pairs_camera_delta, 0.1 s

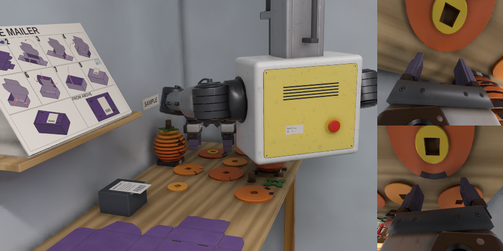R 176 86 1889, 5 97 24, 18 -24 95, 80. L 30 87 1917, 5 97 24, -18 25 -95, 69. Base. Camera 592, -5 -97 -24

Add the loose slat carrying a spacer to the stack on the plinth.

R: position x=+1 y=+20 z=+5 | L: position x=+1 y=+19 z=+5 | base forward=+0 left=+0 turn_left=+0.0
